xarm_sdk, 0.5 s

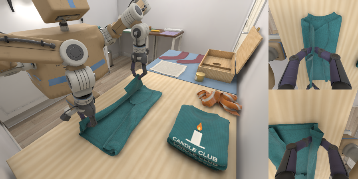R 367 -180 56, -21 -1 -98, -98 -5 21, 0, tips 0 -9 144, 0 7 145. L 382 158 130, -5 0 -100, 100 5 -5, 0, tips 0 9 144, 0 -6 145. Base. Camera 739 -332 468, -51 65 -57, 79 61 -1
right.set_servo_cartesian([367.1, -180.4, 56.2, 168.1, -0.1, -87.2])
right.set_gripper_position(0)
right.move_thumb(0.0, -8.9, 144.1)
right.move_index(0.0, 7.4, 144.6)
left.set_servo_cartesian([381.8, 158.4, 130.0, -177.1, -0.2, 92.7])
left.set_gripper_position(0)
left.move_thumb(0.0, 8.9, 144.4)
left.move_index(0.0, -5.5, 144.7)
base.move(0.0, 0.0, 0.0)

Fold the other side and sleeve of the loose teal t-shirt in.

right.set_servo_cartesian([347.9, -181.8, 55.6, 167.8, -0.1, -87.2])
right.move_thumb(0.0, 13.6, 131.3)
right.move_index(0.0, -25.9, 122.5)
left.set_servo_cartesian([361.8, 157.3, 130.5, -176.9, -0.1, 92.9])
left.move_thumb(0.0, -14.3, 130.6)
left.move_index(0.0, 28.2, 121.4)
base.move(20.4, 2.1, -0.2)
